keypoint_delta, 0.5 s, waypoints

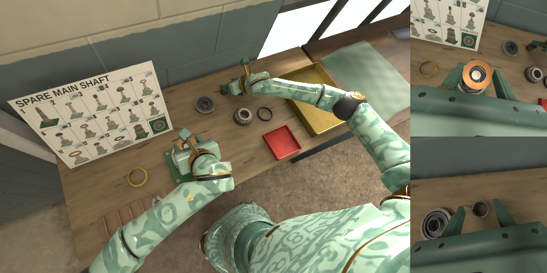R 174 708 539, -37 75 54, 82 -1 57, 57. L 0 553 192, -27 75 61, 91 0 41, 59. Base. Camera 783, 9 93 36, 100 -10 0

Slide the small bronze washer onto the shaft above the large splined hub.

R500500500499500500499500500 L499546499492500496510500504 B500500500
